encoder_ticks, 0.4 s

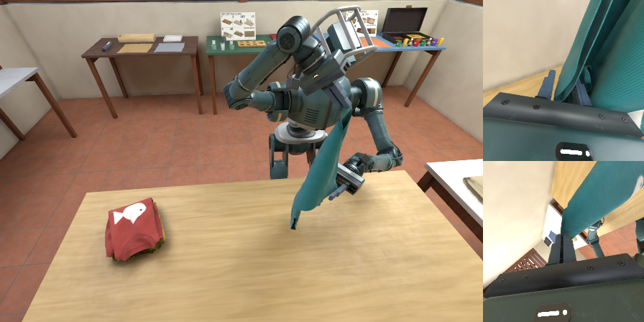R joints 125 40 -71 68 -59 92 91, 489 -167 557, 36 64 -67, -54 -45 -72, 3. L joints 58 8 -55 92 -143 28 17, 557 -163 288, 54 -84 -1, -84 -54 0, 32. Torso joints 345. Base. Camera 956 -481 842, -71 8 -70, 11 99 1
3475,2499,1246,2818,1371,3097,3082,3,2709,2138,1419,3099,416,2370,2245,32,345,0,0,2048

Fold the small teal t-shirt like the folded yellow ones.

3475,2499,1246,2819,1371,3097,3081,3,2706,2142,1421,3107,415,2373,2246,26,345,0,0,2048
